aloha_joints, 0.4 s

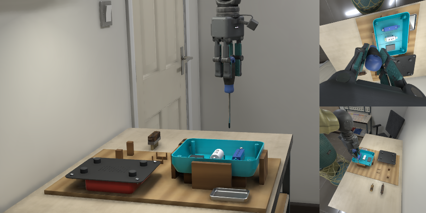R joints 155 28 47 115 -39 -71 87, 576 -69 1136, 1 0 -100, 52 85 0, 31. Torso joints 528. Base. Camera 395 1362 1339, 25 -95 -20, -97 -25 -4
[2.702, 0.481, 0.822, 2.001, -0.689, -1.244, 1.524, 0.27, 0.528, 0.000, 0.000, 0.000]

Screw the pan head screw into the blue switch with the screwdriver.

[2.547, 0.559, 1.034, 2.011, -0.807, -1.351, 0.783, 0.00, 0.528, 0.000, 0.000, 0.000]
